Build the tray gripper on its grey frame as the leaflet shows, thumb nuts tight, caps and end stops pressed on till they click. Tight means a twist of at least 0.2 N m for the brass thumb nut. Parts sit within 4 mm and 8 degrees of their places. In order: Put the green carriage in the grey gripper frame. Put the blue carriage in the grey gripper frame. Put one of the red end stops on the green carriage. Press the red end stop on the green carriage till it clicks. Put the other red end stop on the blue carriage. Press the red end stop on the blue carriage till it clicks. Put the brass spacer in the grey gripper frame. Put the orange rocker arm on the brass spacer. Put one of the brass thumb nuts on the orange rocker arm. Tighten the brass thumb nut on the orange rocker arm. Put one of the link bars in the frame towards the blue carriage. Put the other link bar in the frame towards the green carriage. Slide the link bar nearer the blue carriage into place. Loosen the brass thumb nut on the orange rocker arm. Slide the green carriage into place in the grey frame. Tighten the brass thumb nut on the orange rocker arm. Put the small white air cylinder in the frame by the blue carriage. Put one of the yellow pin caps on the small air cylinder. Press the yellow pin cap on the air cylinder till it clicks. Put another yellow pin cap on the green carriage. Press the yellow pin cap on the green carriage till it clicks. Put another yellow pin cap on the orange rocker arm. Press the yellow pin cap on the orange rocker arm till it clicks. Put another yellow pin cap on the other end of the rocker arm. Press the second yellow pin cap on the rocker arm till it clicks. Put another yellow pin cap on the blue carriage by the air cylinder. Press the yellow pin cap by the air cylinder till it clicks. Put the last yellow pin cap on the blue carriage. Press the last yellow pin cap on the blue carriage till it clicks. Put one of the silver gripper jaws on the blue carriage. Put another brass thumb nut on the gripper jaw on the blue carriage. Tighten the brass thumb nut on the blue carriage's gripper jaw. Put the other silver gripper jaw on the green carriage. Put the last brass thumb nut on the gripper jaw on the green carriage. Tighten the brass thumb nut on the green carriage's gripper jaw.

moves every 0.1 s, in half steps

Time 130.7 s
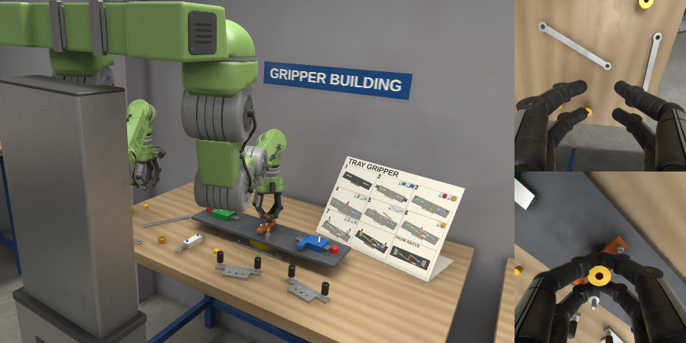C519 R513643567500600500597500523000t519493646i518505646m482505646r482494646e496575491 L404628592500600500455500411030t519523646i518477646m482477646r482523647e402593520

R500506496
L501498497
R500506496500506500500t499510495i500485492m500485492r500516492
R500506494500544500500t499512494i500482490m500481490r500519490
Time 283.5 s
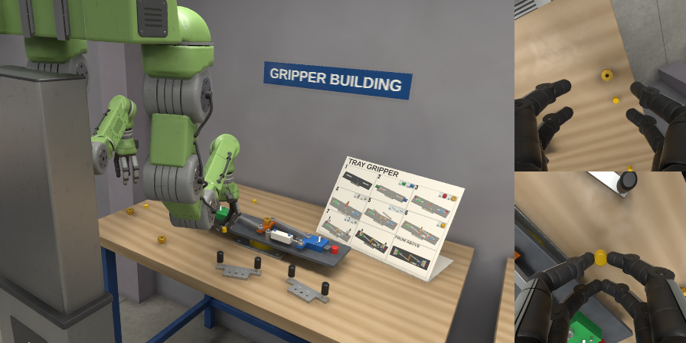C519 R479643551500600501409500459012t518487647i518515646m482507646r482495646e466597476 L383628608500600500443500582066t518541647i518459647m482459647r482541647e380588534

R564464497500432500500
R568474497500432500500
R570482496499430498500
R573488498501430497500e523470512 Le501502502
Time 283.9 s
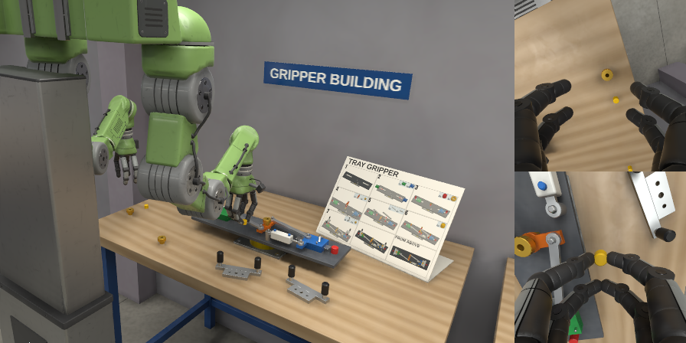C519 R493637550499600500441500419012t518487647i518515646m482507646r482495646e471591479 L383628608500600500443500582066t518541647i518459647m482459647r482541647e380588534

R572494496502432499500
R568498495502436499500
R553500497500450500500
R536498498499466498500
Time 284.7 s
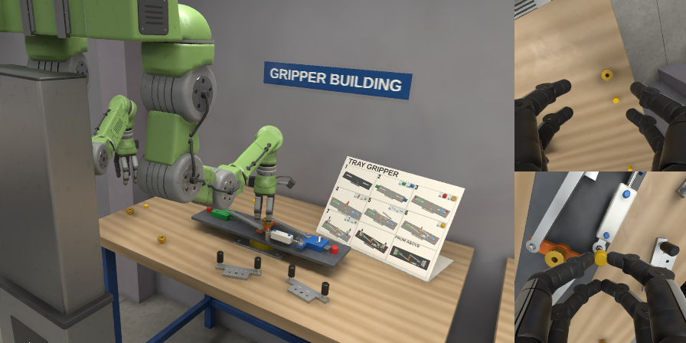C519 R509636550500600500490500401012t518487647i518515646m482507646r482495646e476586481 L383628608500600500443500582066t518541647i518459647m482459647r482541647e380588534

R502512499500500500500
R503526501
R502526499
R501520497
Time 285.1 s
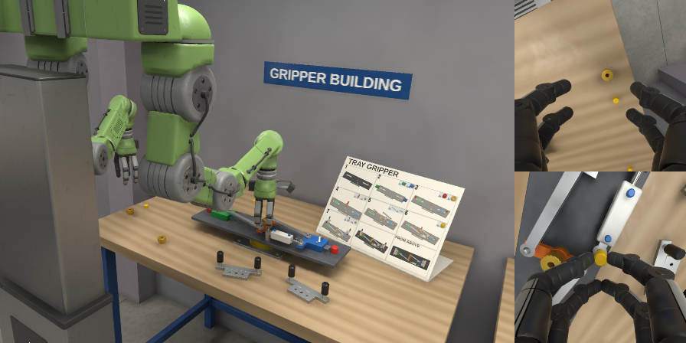C519 R510641550500600500490500401012t518487647i518515646m482507646r482495646e476588482 L383628608500600500443500582066t518541647i518459647m482459647r482541647e380588534

R499514498
R499512498
R499506498
Rt500505498i500492497m500495497r500506497
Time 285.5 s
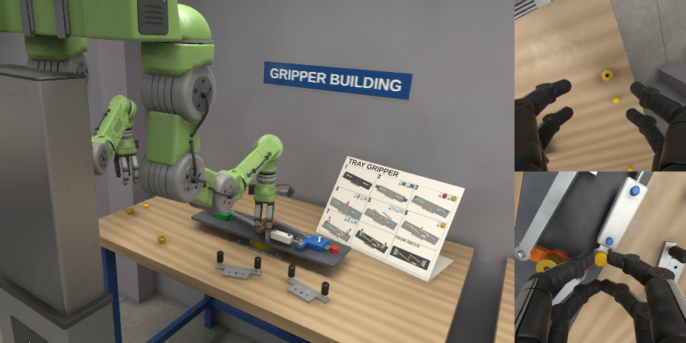C519 R510643550500600500490500401011t518487647i518515646m482507646r482495646e476589481 L383628608500600500443500582066t518541647i518459647m482459647r482541647e380588534

Rt500503499i500494499m500497499r500504499
hold
Rt500503499i500496499m500497499r500503499
Rt500501499i500498499m500499499r500501499
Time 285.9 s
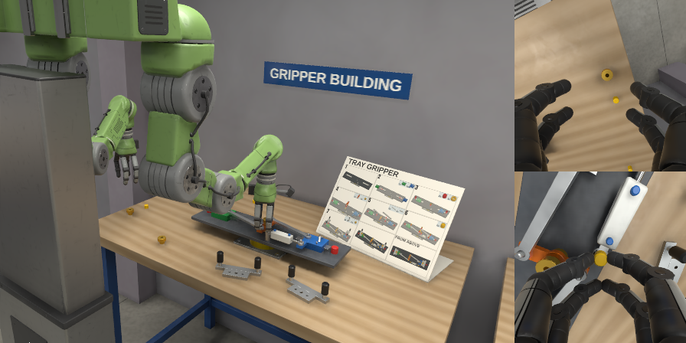C519 R510643550500600500490500401012t518487647i518515647m482508646r482495646e476589481 L383628608500600500443500582066t518541647i518459647m482459647r482541647e380588534

Rt500499500i500500499m500500499r500500499
Ri500501500m500501500r500499500
Rt500498500i500502500m500502500r500498500
Rt500498500i500503500m500502500r500497500
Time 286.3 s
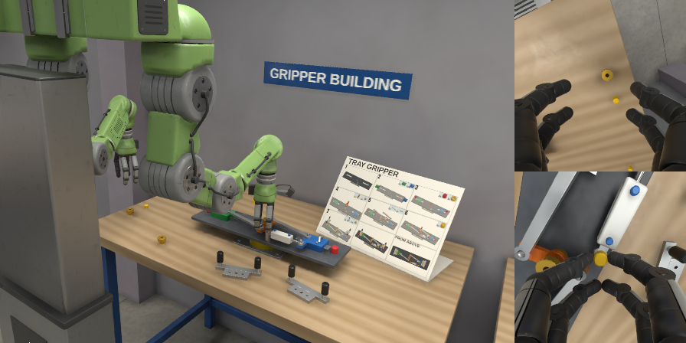C519 R510643550500600500490500401015t518485647i518516647m482509646r482494646e476589481 L383628608500600500443500582066t518541647i518459647m482459647r482541647e380588534

Rt500495500i500506500m500507500r500492500
Ri500507499m500509500r500489500
Rt500498500i500506500
Ri500502500r500494501
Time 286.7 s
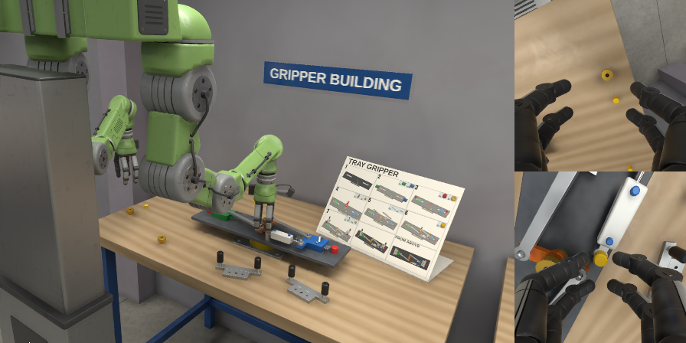C519 R510643550500600500490500401026t518481647i518522646m482517646r482484646e476589481 L383628608500600500443500582066t518541647i518459647m482459647r482541647e380588534

Ri500498500
R498490496i500496500r500498500
R500480494
R500478489500498500500
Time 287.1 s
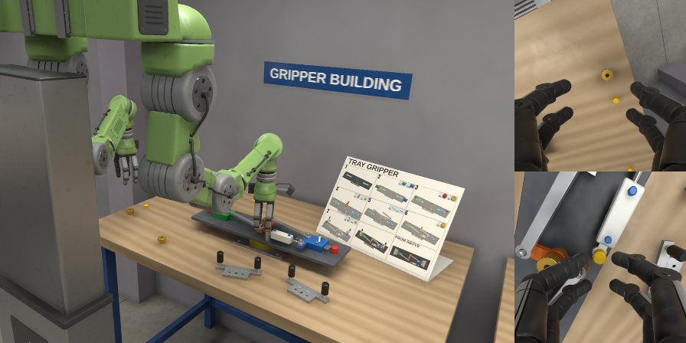C519 R510641550500600500490500401023t518481647i518520646m482519646r482481647e476588481 L383628608500600500443500582066t518541647i518459647m482459647r482541647e380588534

R499482481
R497492477
R496500476
R499508483
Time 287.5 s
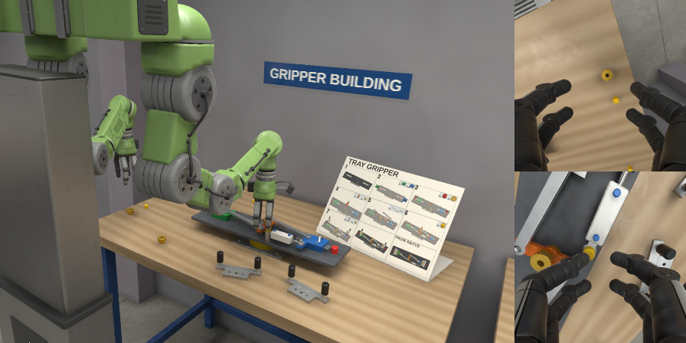C519 R509640546500600500491500400023t518481647i518519646m482519646r482481646e475588478 L383628608500600500443500582066t518541647i518459647m482459647r482541647e380588534

R501514493
R501514497
R499516498
R499516498
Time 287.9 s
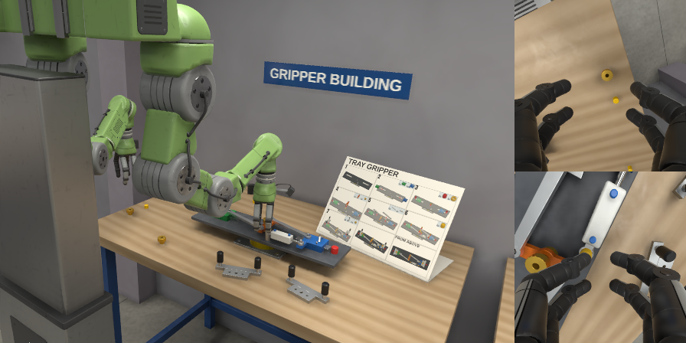C519 R509641546501600501490501400020t518483646i518519646m482519646r482481646e475589477 L383628608500600500443500582066t518541647i518459647m482459647r482541647e380588534

R501514497t501497501
R501512497
R502512499t501494502
R502512499
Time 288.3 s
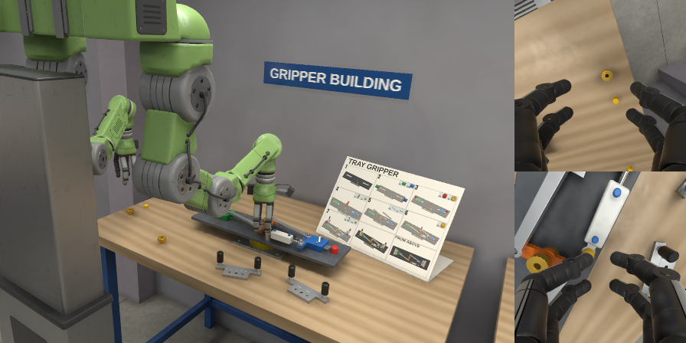C519 R509641547501600501491501400018t518486644i518519646m482519646r482481646e475589478 L383628608500600500443500582066t518541647i518459647m482459647r482541647e380588534

R502508499t501492503
R501498497t501490504
R501486497t501489504
R502486504t500491503
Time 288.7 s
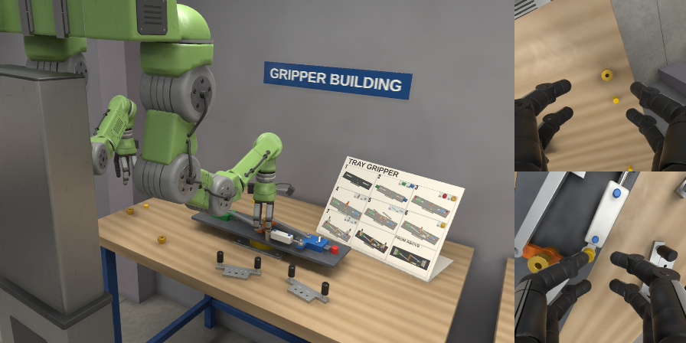C519 R509640547500600500490500400026t519478647i518519646m482519646r482481646e475589478 L383628608500600500443500582066t518541647i518459647m482459647r482541647e380588534

R500492511t499500500
R499500513t499504499
R499508513t500505498
R499518507
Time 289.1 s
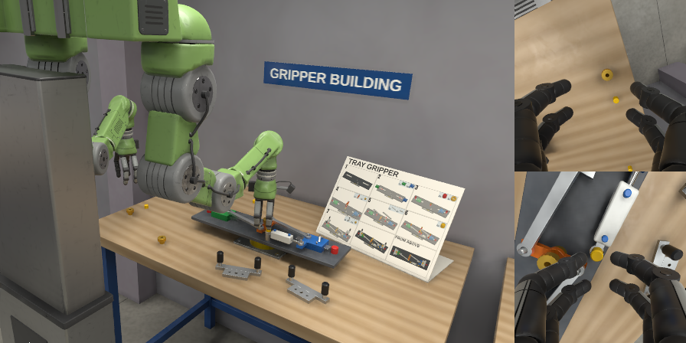C519 R510640550500600500491500400025t518479647i518519646m482519646r482481646e476588481 L383628608500600500443500582066t518541647i518459647m482459647r482541647e380588534

R500524500
R501518497t500501500
hold
hold
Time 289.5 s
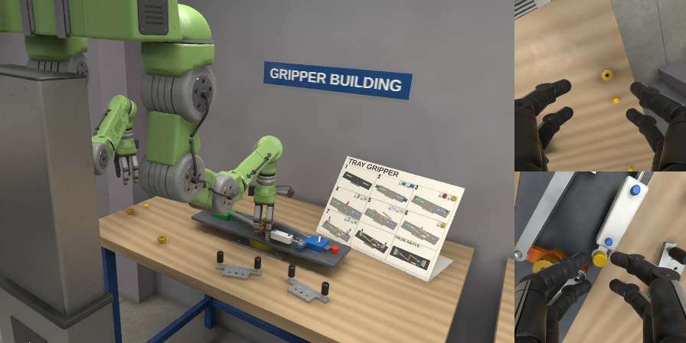C519 R510644550500600500491500400023t519481646i518519646m482519646r482481646e476589481 L383628608500600500443500582066t518541647i518459647m482459647r482541647e380588534

hold
Rt500504500i500495500m500496500r500504500
hold
Rt500505500i500495500r500504500
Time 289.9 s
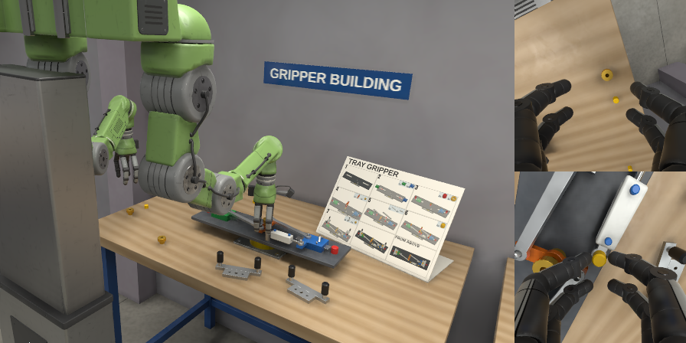C519 R509644550500600500490500400016t519484646i518516647m482516646r482484646e476589481 L383628608500600500443500582066t518541647i518459647m482459647r482541647e380588534

Rt500504500i500495500m500496500r500505500
Rt500499500i500495500m500496500
Rt500499500i500499500r500505500
Rm500496500r500505500
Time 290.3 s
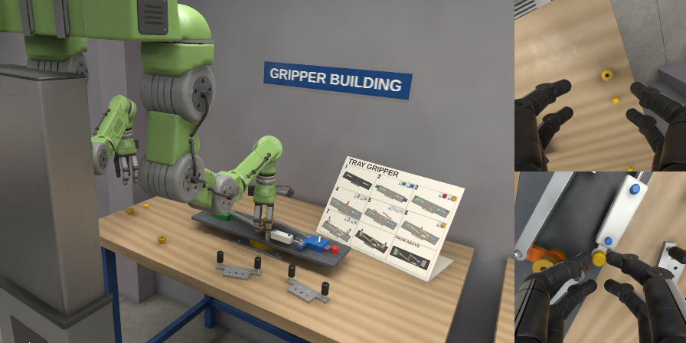C519 R509644550500600500490500400014t519484647i518514647m482512646r482489646e476589481 L383628608500600500443500582066t518541647i518459647m482459647r482541647e380588534

Rm500496500r500505500
Rr500505500
Rm500496500r500505500
Rm500496501
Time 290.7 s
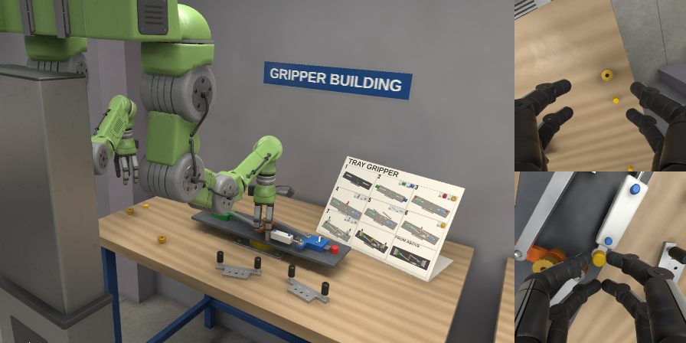C519 R509644550500600500490500400014t519484647i518514647m482508646r482494647e476589481 L383628608500600500443500582066t518541647i518459647m482459647r482541647e380588534

Rm500496500
Rt500504499i500494498m500496498r500505498
Rt500509497i500488495m500490494r500512494
Rt500513495i500481492m500484491r500518490
Rt500508496i500487494m500489494r500513493
R501496497t500505498i500492497m500494497r500507496
R501494497r500507497
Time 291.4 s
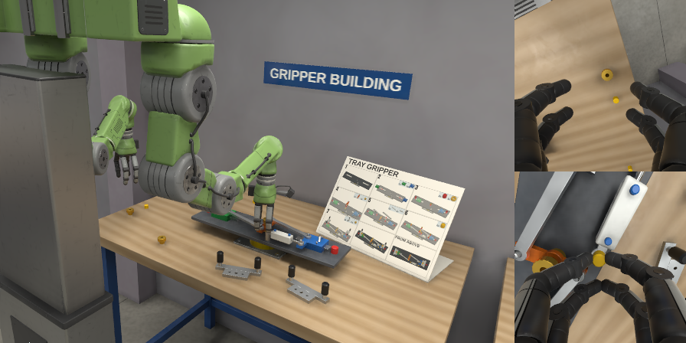C519 R510644550500600500490500400011t519485646i518513646m482507646r482495646e476589481 L383628608500600500443500582066t518541647i518459647m482459647r482541647e380588534

R502492499
Rt500507497i500490496m500491496r500509496
R499494498t500508497i500488495m500490495r500511495
Rt500509497i500486494m500488495r500513494
R499496498t500510496i500484493m500486494r500515493
Rt500505498i500492497m500493497r500507497
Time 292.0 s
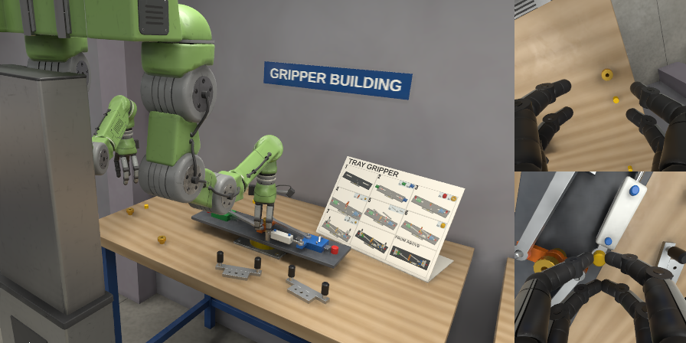C519 R510644550500600500490500400011t519486646i518513647m482507646r482496646e476589481 L383628608500600500443500582066t518541647i518459647m482459647r482541647e380588534

Rt500499500i500501500m500500499r500499500
Rm500501500
Rt500498500i500502500m500502500r500498500
Rt500498500i500502500m500502500r500498500
Rt500497500i500502500m500503500r500497500
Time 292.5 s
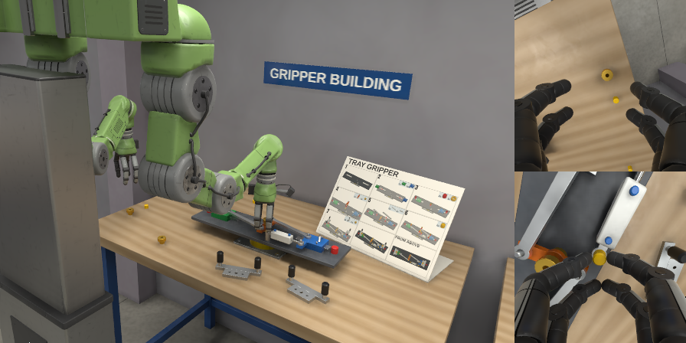C519 R510643550500600500490500400016t519484647i518515647m482509646r482493646e476589481 L383628608500600500443500582066t518541647i518459647m482459647r482541647e380588534

Rt500496500i500504500m500509500r500490500
Rt500498500r500489500
Rm500507501
hold
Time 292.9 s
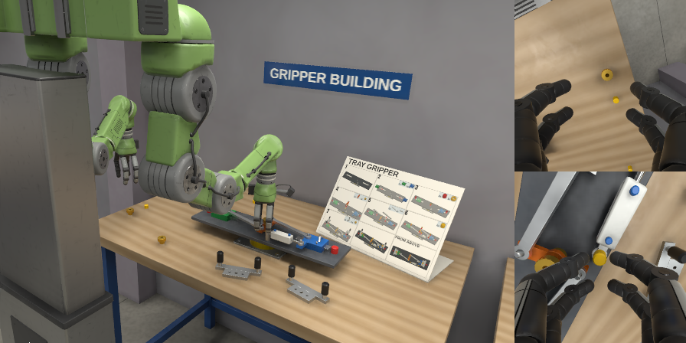C519 R510643550500600500491500400022t519481647i518519647m482517646r482483646e476589481 L383628608500600500443500582066t518541647i518459647m482459647r482541647e380588534

hold
Rm500501500r500499500
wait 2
R501476497500502500500
R505452491500506500500
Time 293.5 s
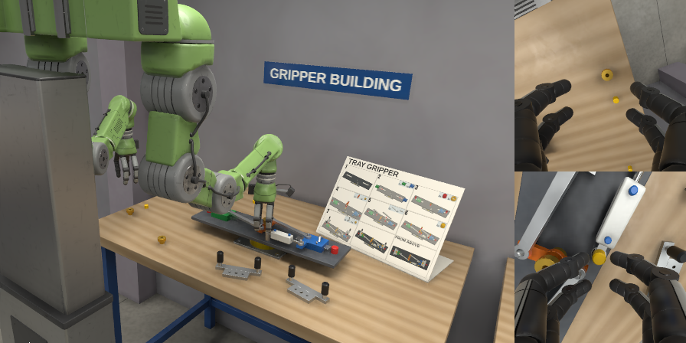C519 R510641550500600500490500401023t519481647i518519647m482519647r482481646e476589481 L383628608500600500443500582066t518541647i518459647m482459647r482541647e380588534

R520440474500518500500
R537442454500528500500
R552454437500532500500
R562472426498534501500
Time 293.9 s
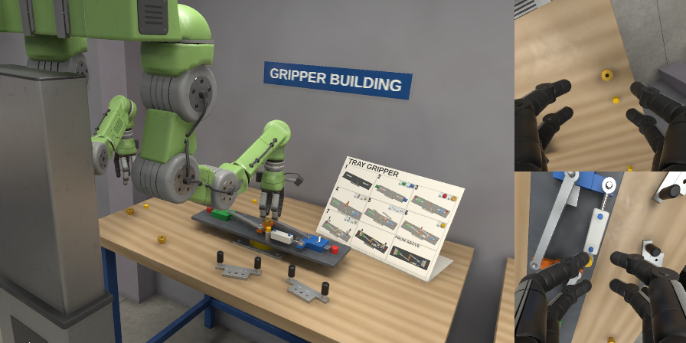C519 R517630542500600501473501404023t519481647i518519647m482519647r482481646e477585477 L383628608500600500443500582066t518541647i518459647m482459647r482541647e380588534

R567486422498534501500
R567494422498534501500
R564498421498534501500
R564500421497534499500
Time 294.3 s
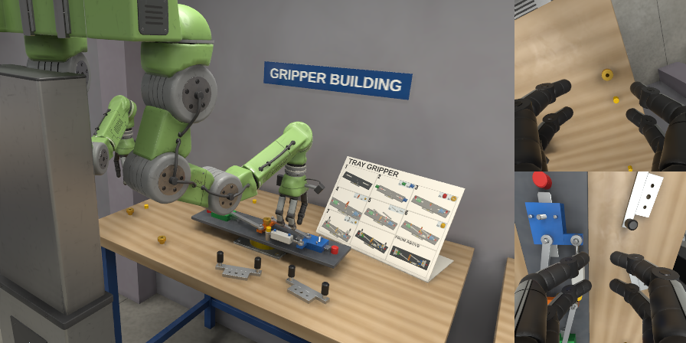C519 R531628525499600501449500414023t519481647i518519647m482519647r482481646e479584471 L383628608500600500443500582066t518541647i518459647m482459647r482541647e380588534

R564500421499534498500
R566500420499536498500
R563500423500534500500
R556500433498530501500
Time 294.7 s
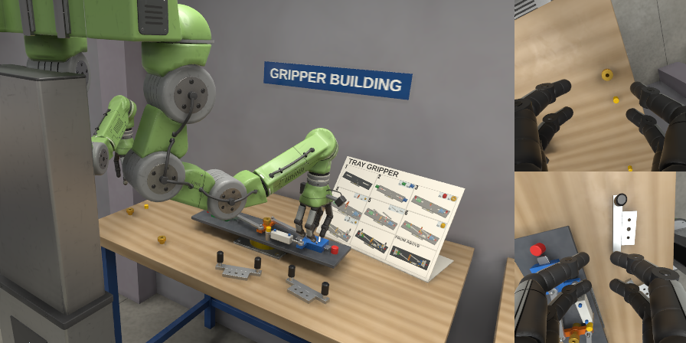C519 R545628509500600501429500430023t519481647i518519647m482519647r482481646e483585467 L383628608500600500443500582066t518541647i518459647m482459647r482541647e380588534

R543500447497522499500
R528498464499516498500
R514498481
hold
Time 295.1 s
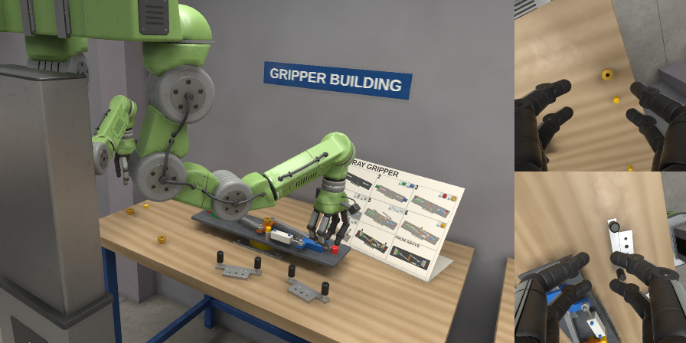C519 R552628501500600501421500439023t519481647i518519647m482519647r482481646e486585466 L383628607500600500443500582066t518541647i518459647m482459647r482541647e380588534

hold
hold
hold
hold
R497500499
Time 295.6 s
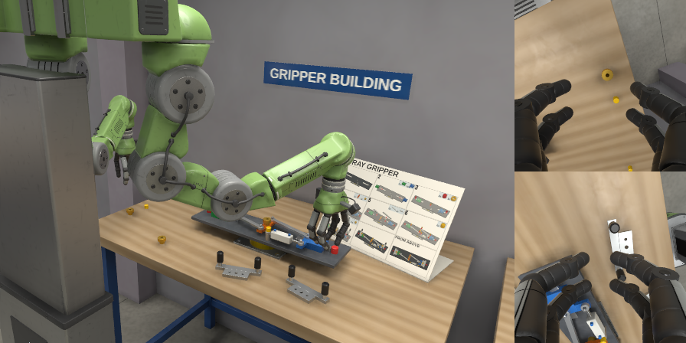C519 R552628501500600500421500439023t519481647i518519647m482519647r482481646e486585466 L383628608500600500443500582066t518541647i518459647m482459647r482541647e380588534

hold
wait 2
B502500500
B508501500
B517503500
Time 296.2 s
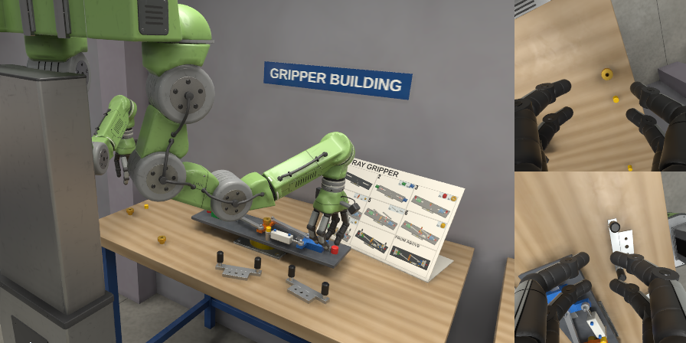C519 R552628501500600501421500439023t519481647i518519647m482519647r482481646e486585467 L384628608500600501443500582066t518541647i518459647m482459647r482541647e381588535

B526505500
B534506500
B541507500
B546508500
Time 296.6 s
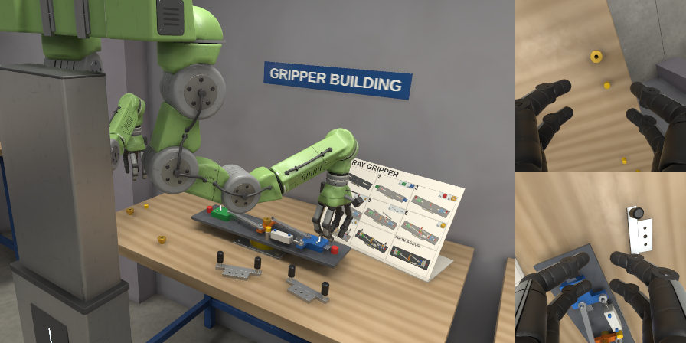C519 R558628514500600501421500439023t519481647i518519647m482519647r482481646e492585480 L389628621500600501443500582066t518541647i518459647m482459647r482541647e386588548

B550509500
B553509500
B555509499
B555509499
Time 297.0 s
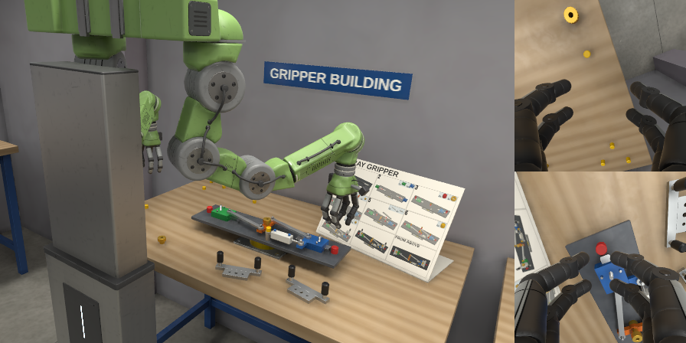C519 R567628536500600500421500439023t519481647i518519647m482519647r482481646e501585501 L398628643500600500443500582066t518541647i518459647m482459647r482541647e395588569

B553509500
B549509500
B544508500
B538507500
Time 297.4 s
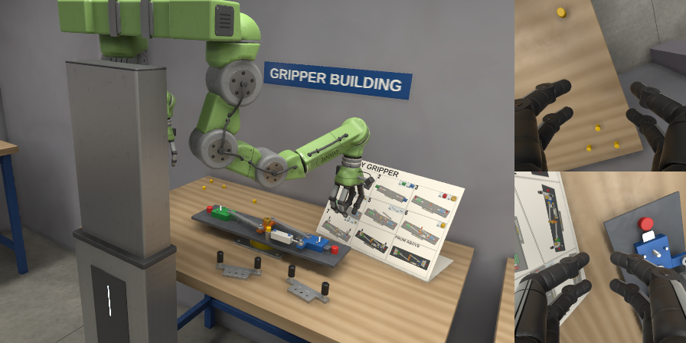C519 R575628556500600500421500439023t519481647i518519647m482519647r482481646e509585521 L407628664500600500443500582066t518541647i518459647m482459647r482541647e404588589

B531505500
B523504500
B515503500
R498498496500500500500 B506501500
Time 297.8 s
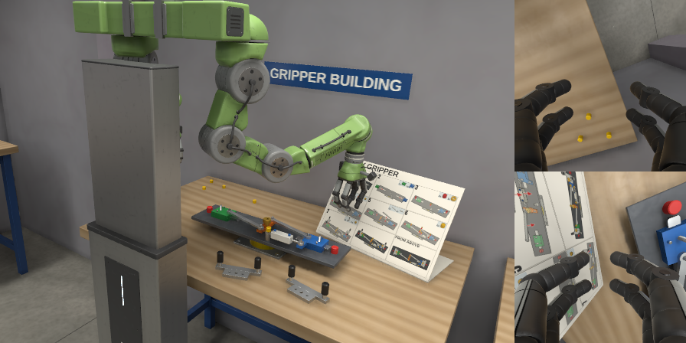C519 R579628566500600500421500439023t519481647i518519647m482519647r482481646e513585531 L411628673500600500443500582066t518541647i518459647m482459647r482541647e408588599

hold
hold
hold
hold
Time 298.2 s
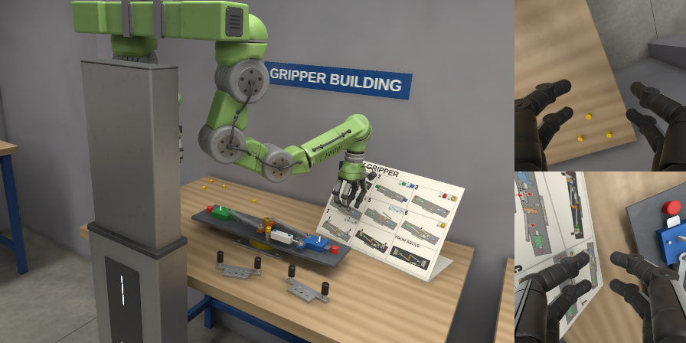C519 R579628565500600500421500439023t519481647i518519647m482519647r482481646e513585531 L411628672500600501443500582066t518541647i518459647m482459647r482541647e408588599

hold
hold
hold
hold
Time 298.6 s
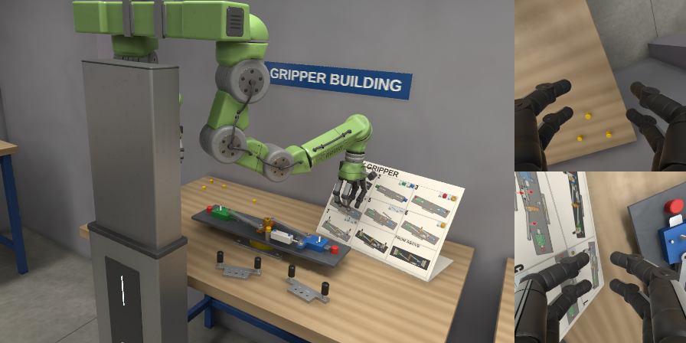C519 R579628567500600500421500439023t519481647i518519647m482519647r482481646e513585531 L411628673500600500443500582066t518541647i518459647m482459647r482541647e408588599

hold
L518498512500502500500t500494500i500506500m500505500r500494500
L540498533t500489500i500511500m500511500r500489500
L560500550500504500500t500488500i500512500m500512500r500488500
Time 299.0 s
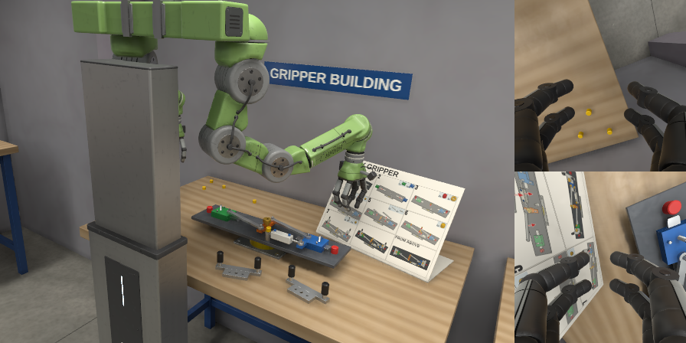C519 R579628566500600500421500439023t519481647i518519647m482519647r482481646e513585531 L415628676500600500444500583057t518536647i518463647m482463647r482536647e409588603

L573500560500506500500t500488500i500512500m500512500r500488500
L579502564502506499500t500499500i500502500m500502500r500498500
L579506564502506499500t500494499i500509498m500509498r500492498
L576516561502506499500t500497500i500503500m500503500r500498500
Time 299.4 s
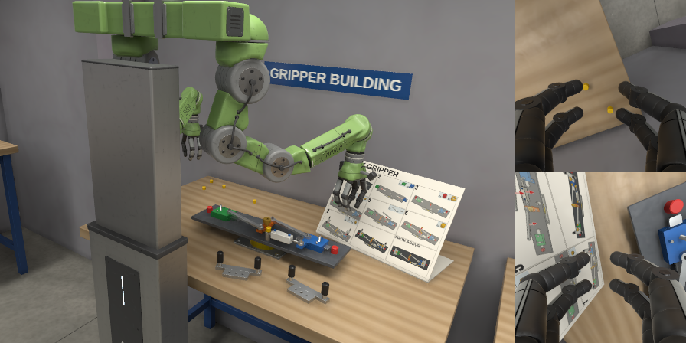C519 R579628566500600500421500439023t519481647i518519647m482519647r482481646e513585531 L432629690499600499448501585039t518528647i518473647m482472647r482527646e416585617

L573528560504506498500t500495500i500505500m500505500r500495500
L566550553504506498500t500497499i500505499m500505499r500495499
L553568543504506498500t500490497i500515495m500515495r500485496
L533582527504506498500t500499500i500502500m500502500r500498500
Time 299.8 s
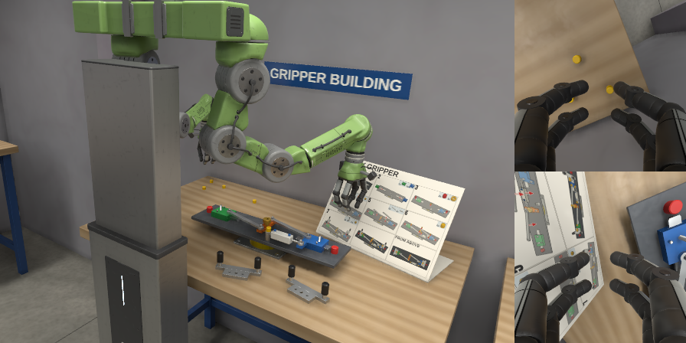C519 R579628566500600500421500439023t519481647i518519647m482519647r482481646e513585531 L446640702499600499452501588023t518520645i518481645m482481645r482519645e424581629

L516586513t500495499i500507498m500507498r500493498
L505570502504502498500t500505502i500493503m500493503r500507503
L499546498i500494502r500506502
L497524497m500494502
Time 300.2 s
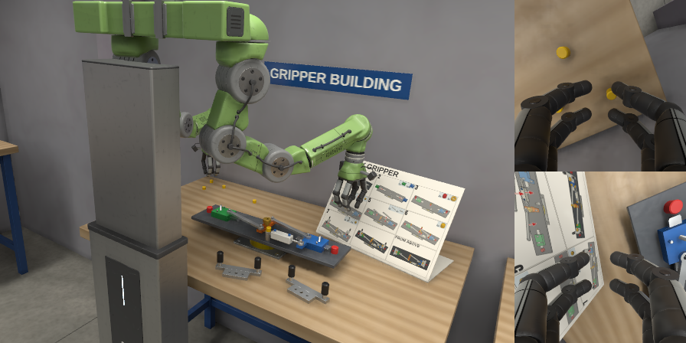C519 R579628566500600500421500439023t519481647i518519647m482519647r482481646e513585531 L448655704499600499454500589024t518521646i518481646m482480646r482520646e425582631

hold
Lr500501500
hold
L501500502501500497500t500499500
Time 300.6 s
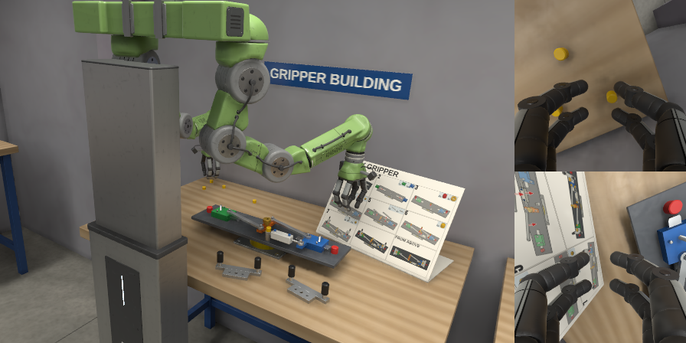C519 R579628566500600500421500439023t519481647i518519647m482519647r482481646e513585531 L448656704499600500454500589028t518522647i518478647m482478647r482522647e425583631

L508504514507500495500
L515508526512500493500
L520510531514500492500
L518512527514500492500
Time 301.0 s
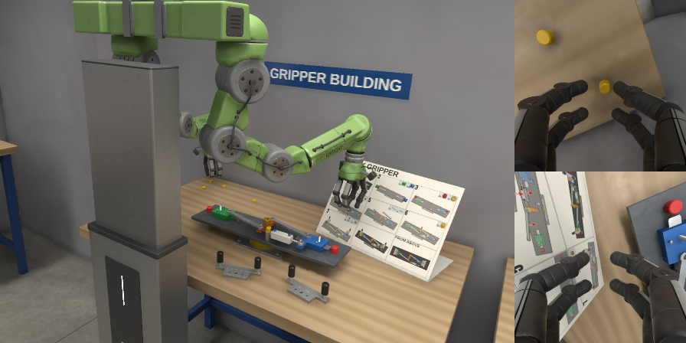C519 R579628566500600500421500439023t519481647i518519647m482519647r482481646e513585531 L451658709504600507453496588027t518521647i518478647m482478647r482522647e426582632

L511518517508500494500r500499500
L503526503
L499524498
L498518496
